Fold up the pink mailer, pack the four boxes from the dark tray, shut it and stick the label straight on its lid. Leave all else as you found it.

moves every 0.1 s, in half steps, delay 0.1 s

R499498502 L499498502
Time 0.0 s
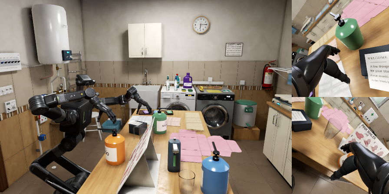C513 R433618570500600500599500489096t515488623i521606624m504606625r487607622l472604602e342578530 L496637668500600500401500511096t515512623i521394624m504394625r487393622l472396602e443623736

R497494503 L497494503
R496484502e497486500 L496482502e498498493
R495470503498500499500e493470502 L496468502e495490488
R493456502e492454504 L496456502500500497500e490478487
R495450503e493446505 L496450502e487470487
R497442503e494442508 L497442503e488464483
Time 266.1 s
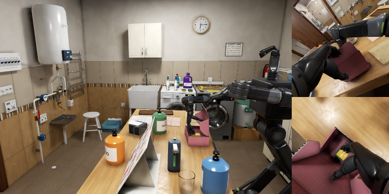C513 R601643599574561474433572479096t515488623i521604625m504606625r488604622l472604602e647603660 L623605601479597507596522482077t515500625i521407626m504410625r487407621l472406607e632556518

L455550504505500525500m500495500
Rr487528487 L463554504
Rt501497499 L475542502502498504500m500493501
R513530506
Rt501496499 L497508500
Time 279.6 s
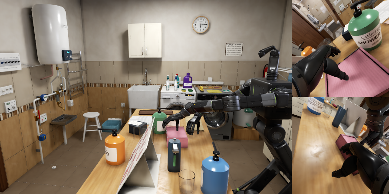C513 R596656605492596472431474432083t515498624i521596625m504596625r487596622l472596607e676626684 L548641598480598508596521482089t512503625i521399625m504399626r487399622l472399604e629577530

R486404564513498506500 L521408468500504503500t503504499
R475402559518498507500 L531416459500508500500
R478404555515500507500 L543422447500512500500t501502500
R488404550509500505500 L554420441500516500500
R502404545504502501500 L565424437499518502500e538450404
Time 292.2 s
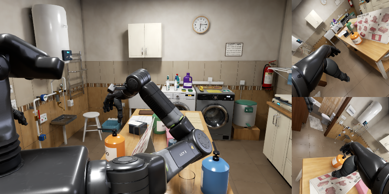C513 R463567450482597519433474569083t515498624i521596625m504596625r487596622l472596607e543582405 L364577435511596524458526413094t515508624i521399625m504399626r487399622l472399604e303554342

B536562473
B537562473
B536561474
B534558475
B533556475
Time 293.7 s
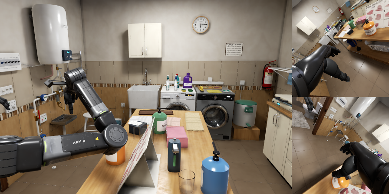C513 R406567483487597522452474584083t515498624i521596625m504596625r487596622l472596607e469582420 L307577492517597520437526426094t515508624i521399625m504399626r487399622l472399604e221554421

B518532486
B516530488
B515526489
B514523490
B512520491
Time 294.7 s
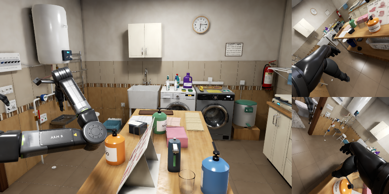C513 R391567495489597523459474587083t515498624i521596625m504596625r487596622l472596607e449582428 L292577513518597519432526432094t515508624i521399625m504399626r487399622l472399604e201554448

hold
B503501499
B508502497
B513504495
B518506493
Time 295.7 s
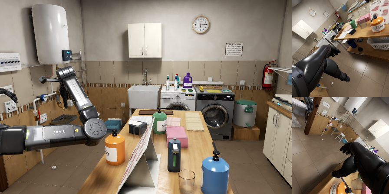C513 R392567509490597524463474589083t515498624i521596625m504596625r487596622l472596607e447582438 L295577530519596518429526435094t515508624i521399625m504399626r487399622l472399604e200554468

B543514484
B546515482
B551516480
B554518479
B557519479
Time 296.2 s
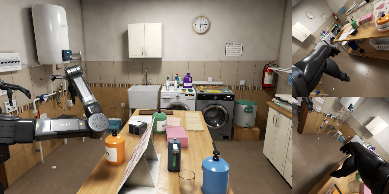C513 R397567530492597525469474591083t515498624i521596625m504596625r487596622l472596607e447582455 L301577558520596517425526440094t515508624i521399625m504399626r487399622l472399604e202554500

B560519478
B561519477
B563520476
B565520475
B567521474
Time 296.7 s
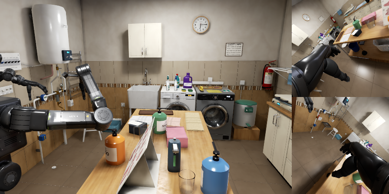C513 R404567557494597525477474594083t515498624i521596625m504596625r487596622l472596607e447582477 L311577593522596515420526446094t515508624i521399625m504399626r487399622l472399604e208554543

B568521474
B568521475
B570522474
B568522474
B568521474
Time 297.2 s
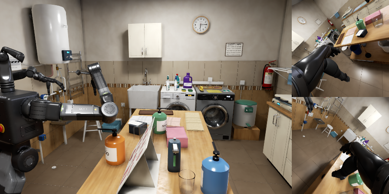C513 R416567587496597526486474596083t515498624i521596625m504596625r487596622l472596607e451582503 L326577632523597512415526454094t515508624i521399625m504399626r487399622l472399604e219554591

B567521475
B565521475
B564520475
B563519476
B560519478
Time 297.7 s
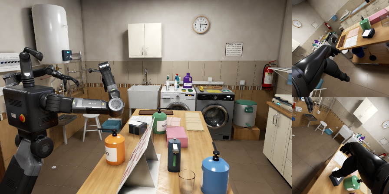C513 R429567614499597526495474597083t515498624i521596625m504596625r487596622l472596607e456582527 L344577667524597510411526462094t515508624i521399625m504399626r487399622l472399604e234554638

B558519478
B554517479
B551516481
L498496493500500500500 B548516482
B544515483
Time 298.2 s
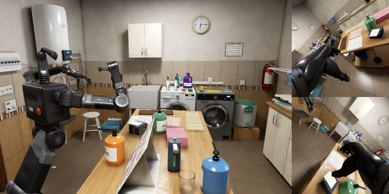C513 R442567636501597526502474597083t515498624i521596625m504596625r487596622l472596607e463582547 L362577695525597508409526469094t515508624i521399625m504399626r487399622l472399604e250554675

B541513484
B537512486
B533511488
B528509489
L499496494 B523507491
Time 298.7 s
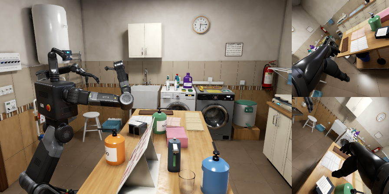C513 R453567650502597526508474596083t515498624i521596625m504596625r487596622l472596607e469582561 L375577714525597507407526474094t515508624i521399625m504399626r487399622l472399604e263554701

B518506493
B513505495
B509503497
hold
hold
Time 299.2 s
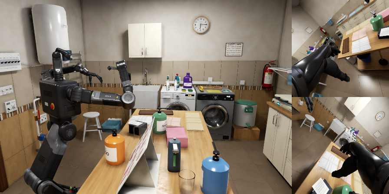C513 R456567655503597526510474596083t515498624i521596625m504596625r487596622l472596607e471582567 L381577721525597506406526476094t515508624i521399625m504399626r487399622l472399604e269554712

hold
hold
hold
hold
B502500499
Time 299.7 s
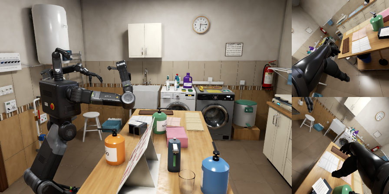C513 R457567655503597526510474596083t515498624i521596625m504596625r487596622l472596607e471582568 L381577720525597506406526476094t515508624i521399625m504399626r487399622l472399604e269554712

B510502494
B522504486
B535506478
B545507473
B552508469
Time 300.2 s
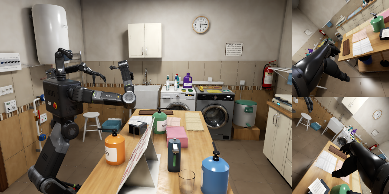C513 R464567658504596526514474595083t515498624i521596625m504596625r487596622l472596607e474582570 L391576727526596506406527481094t515508624i521399625m504399626r487399622l472399604e278554722

B556508467
B555508467
B550507470
B541506474
B531505481
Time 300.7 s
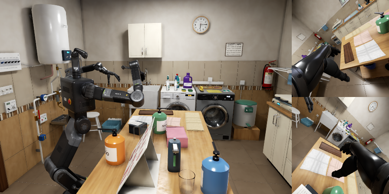C513 R487568669506597525525475593083t515498624i521596625m504596625r487596622l472596607e486582579 L423578746526597502404526491094t515508624i521399625m504399626r487399622l472399604e308554752

B518503489
hold
hold
hold
hold
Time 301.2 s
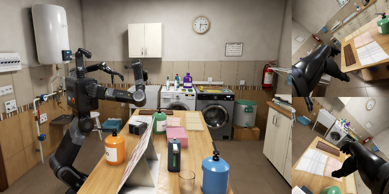C513 R491567670507597525528474593083t515498624i521596625m504596625r487596622l472596607e489582581 L429577748526597501404526494094t515508624i521399625m504399626r487399622l472399604e318554761

R506502505
hold
hold
hold
hold
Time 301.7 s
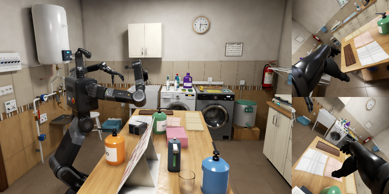C513 R492567670507597525528474593083t515498624i521596625m504596625r487596622l472596607e489582581 L430577749526597501404526494094t515508624i521399625m504399626r487399622l472399604e318554761

hold
hold
R489516494497486500500t500505500i500496500m500496500r500496500l501496502
R482534488493472502500t500510500i500490500m500490500r500491500l501491503
R474546481492464501500t500512500i500488500m500488500r500489500l501489502
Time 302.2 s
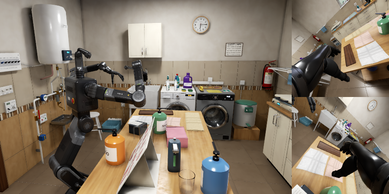C513 R490569669506597524522476594078t515500624i521594625m504594625r487594622l472594607e489583581 L429577749526597501404526494094t515508624i521399625m504399626r487399622l472399604e318554761

R472548480492462501500t500511500i500489500m500488500r500489500l500490501
R470550480492460501500t500511500i500489500m500488500r500489500l500488500
R471550481492460501500t500510500i500489500m500489500r500488500l499495500
R470550483490460500500t500509500i500495500m500495500r500495500l500495500
R470552483490460500500t500502500i500495500m500496500r500495500l500497500
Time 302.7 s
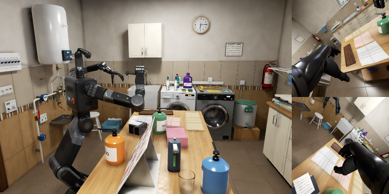C513 R483582665499598517490483598043t515517624i521575626m504575625r488576622l473578609e487590576 L429577748526597501404526494094t515508624i521399625m504399626r487399622l472399604e318554761

R470552483488460498500t500503500i500498500
R470554483488460498500t500504499i500495499m500497499
R470556483488460495500t500501500i500499500m500499500
R470560483487462494500
R470564483485462493500t500499500m500501500
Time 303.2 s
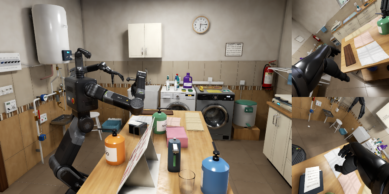C513 R476596660497600507456493590035t515522624i521571625m504572625r488573622l473575609e485595575 L429577748526597501404526494094t515508624i521399625m504399626r487399622l472399604e318554761

R470568483484464492500
R474568481482466488500
R478568479480470483500
R482568480478472479500
R485568480478472477500
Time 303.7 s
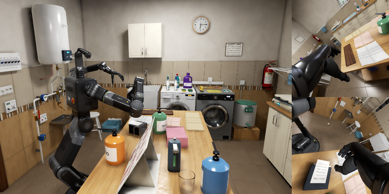C513 R470614655508599491433512573036t515521624i521572626m504573625r488573622l473575609e484600577 L429577748526597501404526494094t515508624i521399625m504399626r487399622l472399604e318554761

R487564481478474477500
R488562480479476475500
R488556483482478475500e502500510
R490550484483480476500e505490507
R493530489490486484500e505490504
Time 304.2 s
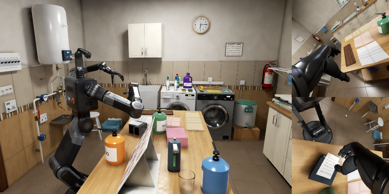C513 R468629650532592478424539553036t515521624i521572626m504573625r488573622l473575609e484602580 L429577749526597501404526494094t515508624i521399625m504399626r487399622l472399604e318554761

Re502494501
hold
hold
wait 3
R501500498
hold
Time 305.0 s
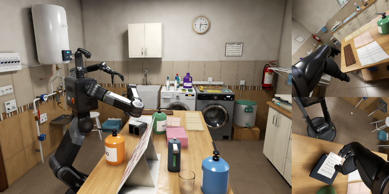C513 R468632650537590477424544548036t515521624i521572626m504573625r488573622l473575609e484601581 L429577748526597501404526494094t515508624i521399625m504399626r487399622l472399604e318554761

hold
hold
R496522502
R492548506
R492562506
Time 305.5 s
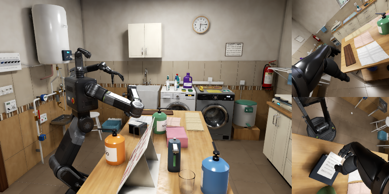C513 R468635650537590477424544548036t515521624i521572626m504573625r488573622l473575609e484601580 L429577748526597501404526494094t515508624i521399625m504399626r487399622l472399604e318554761

R495560503
R497554500
R498548499
R504530495
R510512490
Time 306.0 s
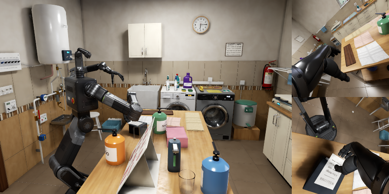C513 R467649651537590476424544548036t515521624i521572626m504573625r488573622l473575609e481607579 L429577748526597501404526494094t515508624i521399625m504399626r487399622l472399604e318554761

R519500487
R521496487500500500500
R515496489
hold
hold
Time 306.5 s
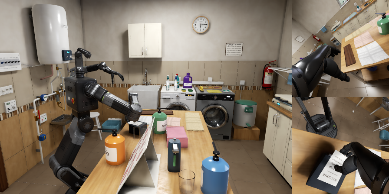C513 R471650648537590477424544548037t515521624i521573626m504573625r488573622l473576609e481606576 L429577748526597501404526494094t515508624i521399625m504399626r487399622l472399604e318554761

R501498498
hold
Rl500498500
Rt500502500m500498500r500496500l499500500
Rt500504500m500496500r500494500
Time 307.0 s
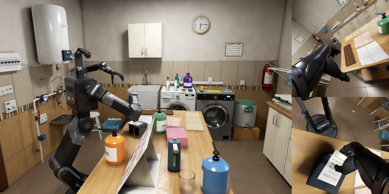C513 R471649648537590477424544548037t515521624i521573626m504573625r488573622l473576609e481606576 L429577749526597501404526494094t515508624i521399625m504399626r487399622l472399604e318554761

R501498498m500496500l500501500
R500496500t499504500m500496500r500493499l501500500
R500494500t499503500m500496500r500498499
R498494499t500503500m500496500
R498494499t500503500m500496500
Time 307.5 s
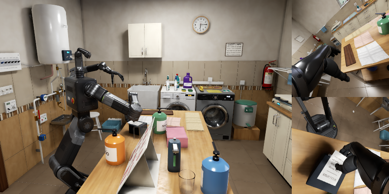C513 R470649649537590477424544548028t515527624i521572626m504567625r487568621l473576609e481606576 L429577749526597501404526494094t515508624i521399625m504399626r487399622l472399604e318554761

R497494500t500503500m500496500
R497494500t500503500m500496500l499500500
R497494500t500503500m500495500
R497494500t500503500m500496500
Rm500501500
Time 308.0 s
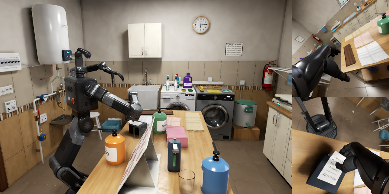C513 R470648649537590477424544548021t515531624i521572626m504561625r487569621l472576609e481606576 L429577748526597501404526494094t515508624i521399625m504399626r487399622l472399604e318554761

Rt500502500m500502500
Rt500503500
hold
Rt500503500
hold
Rt500502500
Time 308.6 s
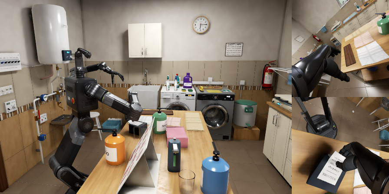C513 R470647649537590476424544548016t515535624i521572626m504561625r487569621l472576609e481606577 L429577748526597501404526494094t515508624i521399625m504399626r487399622l472399604e318554761

Rt500502500
Rt500502500
Rt500502500
Rt499502500
Rt499502500
Rt500502500
Rt500502500
Rt500502500
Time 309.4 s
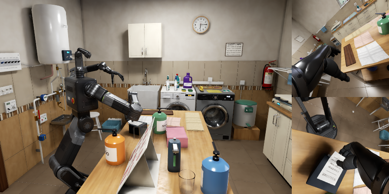C513 R470647649537590477424544548012t515540624i521572626m504562625r487569621l472576609e481606577 L429577748526597501404526494094t515508624i521399625m504399626r487399622l472399604e318554761

Rt500503500
Rt500500501i500499500
Rt500503499i500495500m500498500l500499500
Rt500501500i500497500m500497500r500498500l500497500
Ri500494500m500495500r500496500l500495500
Ri500494500m500495500r500496500l500495500
R501496498t500499500i500494500m500495500r500496500l500495500
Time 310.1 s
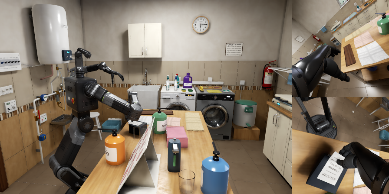C513 R470647649537590477424544548006t515543624i521568626m504560625r487567621l472574609e481606577 L429577748526597501404526494094t515508624i521399625m504399626r487399622l472399604e318554761

R507488495i500494500m500494500r500496500l500495500
R512480492i500494500m500494500r500496500l500495500
R516470487i500494500m500499500r500496500l500495500
R516464487i500494500r500496500l500495500
R517460488i500494500m500501499r500495500l500495500
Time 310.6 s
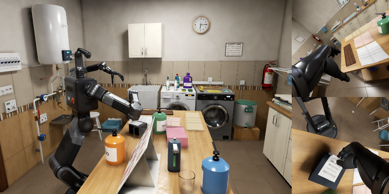C513 R472644648537590477424544548001t515540625i521559626m504554626r487561621l472566609e482604576 L429577748526597501404526494094t515508624i521399625m504399626r487399622l472399604e318554761

R517460488i500493499r500495500l500495500
R517460488t500504499i500498499m500497499r500492500l500491500
R517458488t501509497i500497498m500496499r500492500l500490500
R515452489t501512496i500496498
R515448489500500503500
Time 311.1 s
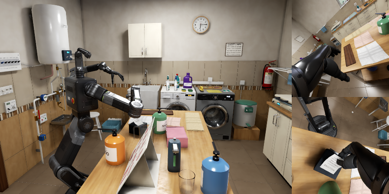C513 R476634645537590477424544548000t515542624i521554625m504554626r487552622l472555609e483599574 L429577748526597501404526494094t515508624i521399625m504399626r487399622l472399604e318554761

R517440488508500512500i499493497m500496498l500498500
R517436488513500521500
R515436489518500528500
R510446490516500528500
R508466494510500519500
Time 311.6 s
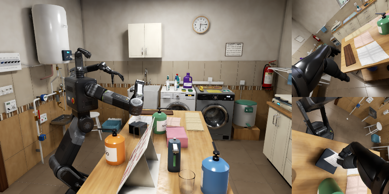C513 R480620643526595484419530551000t515543624i521554625m504554625r487549621l472551609e484594570 L429577748526597501404526494094t515508624i521399625m504399626r487399622l472399604e318554761

hold
hold
hold
hold
R506482487502514501500
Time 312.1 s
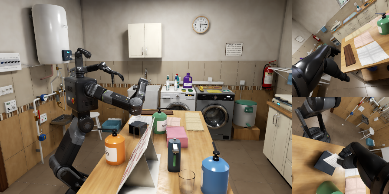C513 R480616642517598489417521552000t515543624i520554625m504554625r487549621l472551609e484593569 L429577748526597501404526494094t515508624i521399625m504399626r487399622l472399604e318554761

R514464473503528503500
R520450462505538504500
R523448459505540504500
R523448459503540503500
R523452462503540503500
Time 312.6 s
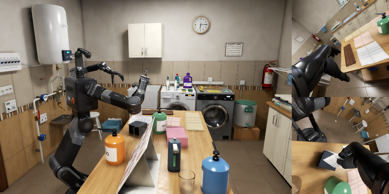C513 R484608636512598488431517570000t515543624i520554625m504554625r487549621l472551609e481588560 L429577748526597501404526494094t515508624i521399625m504399626r487399622l472399604e318554761

R522458464503540503500
R525464463503540503500
R526474465502540501500
R529482467502540501500
R531492469500542500500
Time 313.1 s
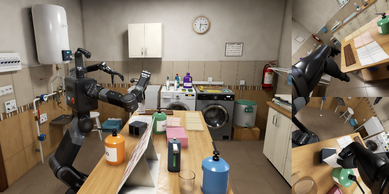C513 R489599628507599487455514588000t515543624i520554625m504554625r487549621l472551609e475580549 L429577748526597501404526494094t515508624i521399625m504399626r487399622l472399604e318554761

R533496470498542499500
R534500471498540499500
R537500471498540499500
R538500472497540500500
R538500472497540500500t500510496i500494498m501495498
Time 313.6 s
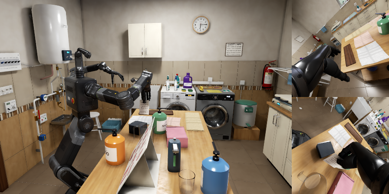C513 R498598619501599485493515599000t515543624i520554625m504554625r487549621l472551609e468574540 L429577748526597501404526494094t515508624i521399625m504399626r487399622l472399604e318554761

R540500473496540499500
R542502475496540499500
R544502474494540501500
R544502474494540501500
R545502477494540501500
